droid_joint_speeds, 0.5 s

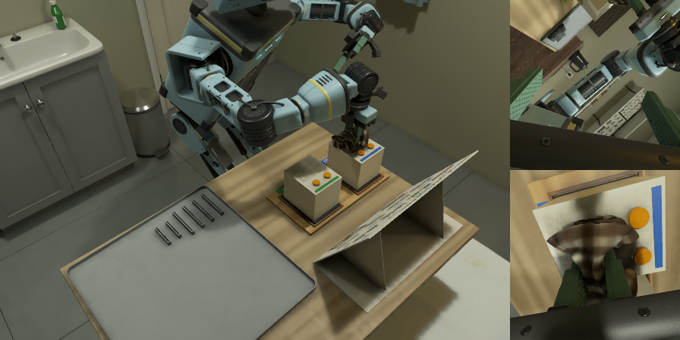R joints 123 33 -82 91 -87 100 -11, 549 -170 161, 0 0 -100, 93 -36 0, 19. L joints 87 59 -51 124 -46 45 -107, 417 90 255, -4 -98 -20, 55 -19 81, 110. Torso joints 368. Base. Camera 840 -1192 1029, -38 61 -69, 86 50 -4

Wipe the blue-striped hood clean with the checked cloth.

[0.01, -0.10, -0.02, -0.05, 0.01, -0.02, 0.06, 0.90, 0.00, 0.00, -0.01, 0.00, -0.01, -0.01, 0.01, 0.00, 0.001, 0.000, 0.000, 0.000]
